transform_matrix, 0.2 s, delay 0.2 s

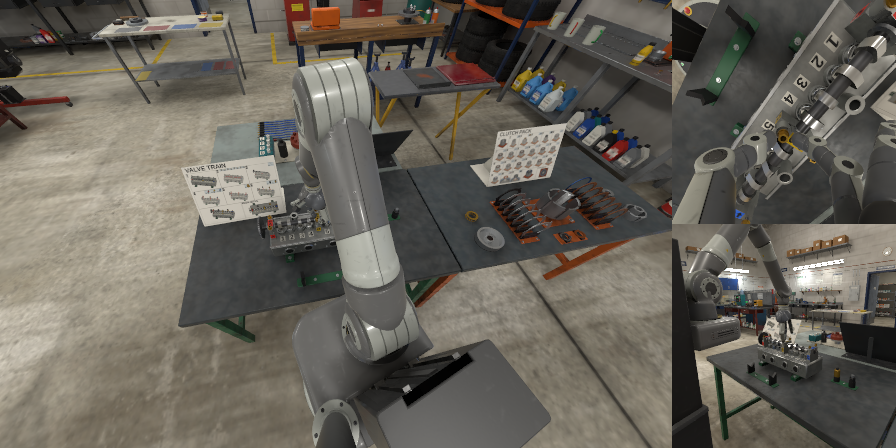R 547 -55 207, 0 0 -100, 95 32 0, 19, tips 0 -22 176, 30 122 159, 0 20 178, -30 124 157. Base. Head -26 55. Camera 5 125 959, 52 -25 -82, -44 -90 0
matrix: -0.316 0.949 0.005 0.547 0.949 0.316 -0.004 -0.055 -0.005 0.003 -1.000 0.207; gripper: 0.019; thumb: 0.000 -0.022 0.176; index: 0.030 0.122 0.159; middle: 0.000 0.020 0.178; ring: -0.030 0.124 0.157
base: 0.000 0.000 0.000
head: -0.459 0.957

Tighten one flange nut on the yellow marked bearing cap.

matrix: -0.947 0.321 -0.002 0.546 0.321 0.947 0.001 -0.055 0.002 0.001 -1.000 0.207; index: 0.030 0.126 0.156
head: -0.457 0.958
